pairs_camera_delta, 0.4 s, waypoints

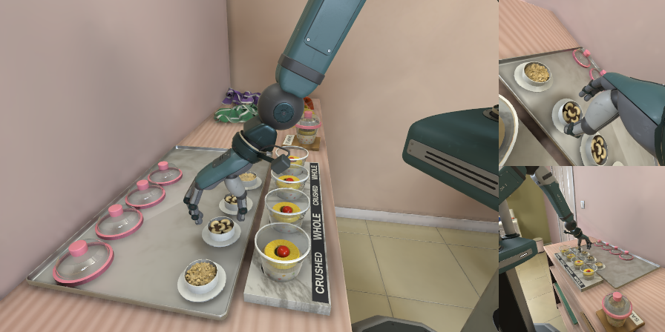R -58 97 512, 2 89 46, -100 3 -2, 65, tips 15 7 125, 21 87 125, 4 88 125. Base. Camera 375, -2 -89 -46

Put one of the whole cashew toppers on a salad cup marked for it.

position x=+0 y=+19 z=+11 grip=+1 thumb thumb_x=+0 thumb_y=-1 thumb_z=+0 index index_x=+0 index_y=+0 index_z=+0 middle middle_x=+0 middle_y=+0 middle_z=+0 | base forward=+0 left=+0 turn_left=+0.0
